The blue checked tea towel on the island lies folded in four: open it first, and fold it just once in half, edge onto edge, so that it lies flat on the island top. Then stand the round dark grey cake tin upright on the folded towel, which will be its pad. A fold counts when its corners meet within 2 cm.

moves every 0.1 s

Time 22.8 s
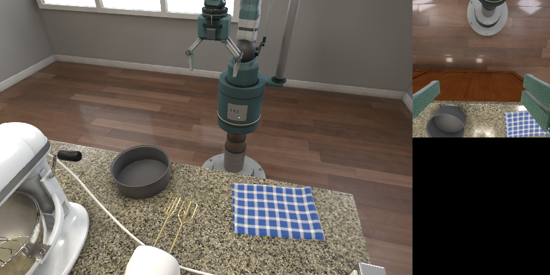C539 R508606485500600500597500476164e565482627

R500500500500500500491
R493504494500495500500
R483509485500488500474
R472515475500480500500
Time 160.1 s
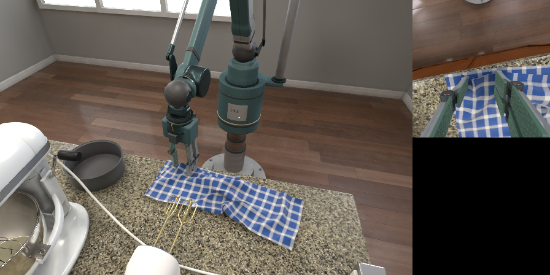C539 R479671421500600500589500455060e526500534

R499505501
R498502501500500500511
R497502501
R497503502500500500518
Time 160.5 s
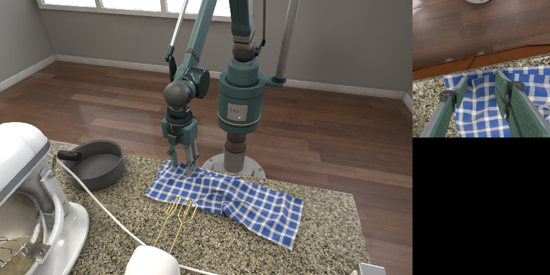C539 R478672421500600500589500455068e526500534

R497503502
R497502502500500500505
R496502501
R496502501
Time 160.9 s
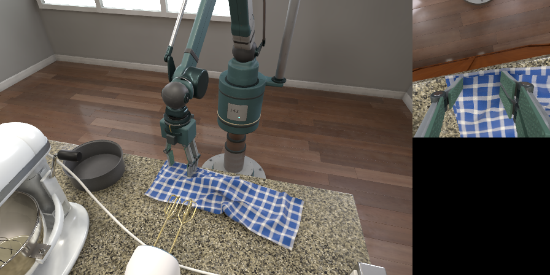C539 R477672422500600500589500455083e525500534

hold
hold
hold
hold
hold
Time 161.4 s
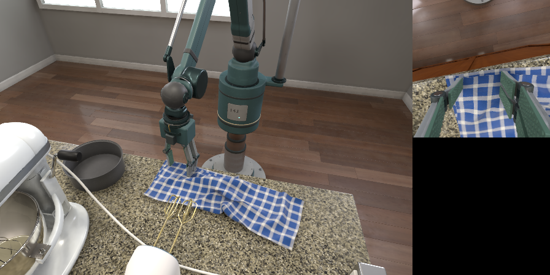C539 R476672422500600500589500455083e525500534

R495502494
R490502487
R488502483
R488502482
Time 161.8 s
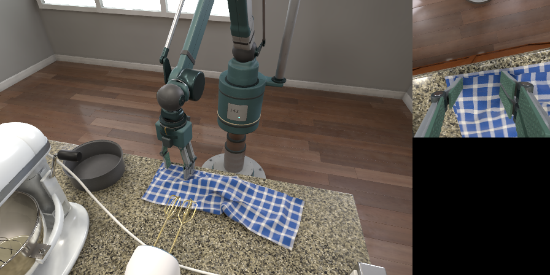C539 R473672418501600500589500455083e523503531

R488502483
R489502485
R493502490
hold
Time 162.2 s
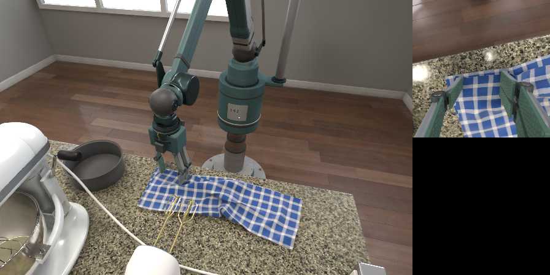C539 R469672412501600501589500455083e521506527

hold
hold
R500487499
R501473498500498500493
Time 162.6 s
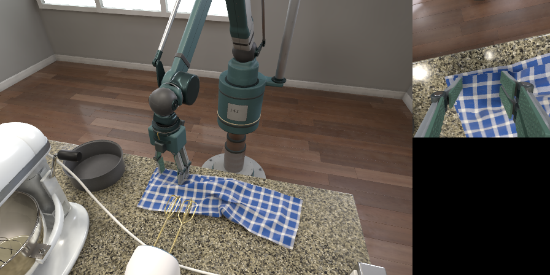C539 R469670412500600500589500455083e521505528

R506471496500491500494
R511479491499483500485
R515486488499475501500
R517491486500470501476
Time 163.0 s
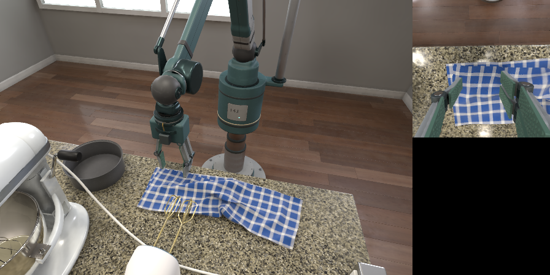C539 R473660409500600500598500478078e525502532

R519494483500469500500
R519494484500469499473
R519495484499468499500
R519496483499468500487
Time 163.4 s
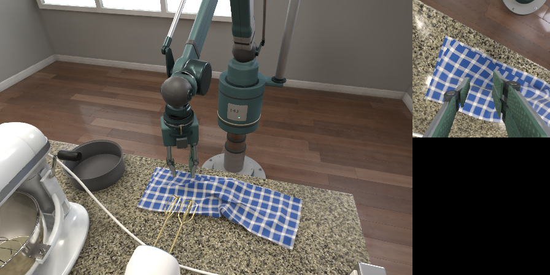C539 R481658401500600501596500527051e528503529

R517497483499469500500
R516499481499469500495
R516500478497470501500
R516502475495470502500
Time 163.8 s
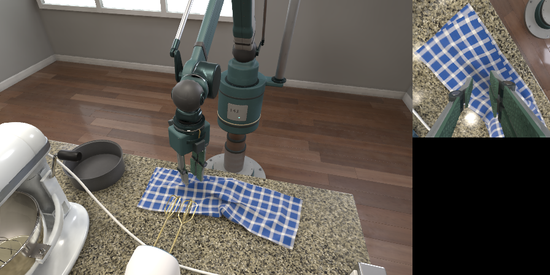C539 R489657393499600499573502568037e531504525

R516504472493470503500
R515506469492470503495
R513507467492470503500
R512509467492471503500
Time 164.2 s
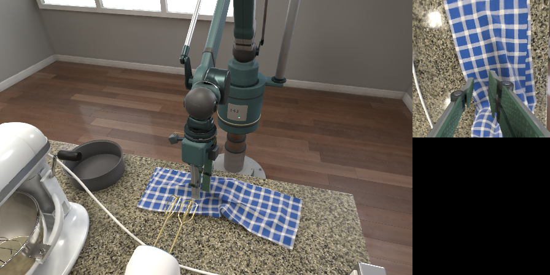C539 R495659379497599489534512593032e533507521

R511508471492474502500
R508506478493480502500
R504503489495489501500
R501501496498497500497
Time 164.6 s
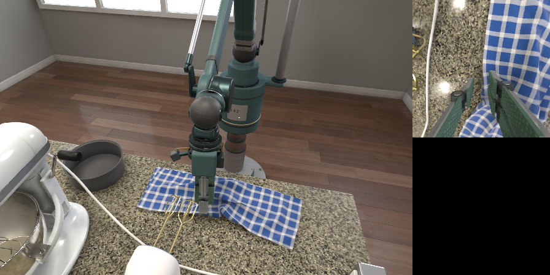C539 R499662369499598480504520598032e534509517

R499500500499500499500
hold
hold
R500500500
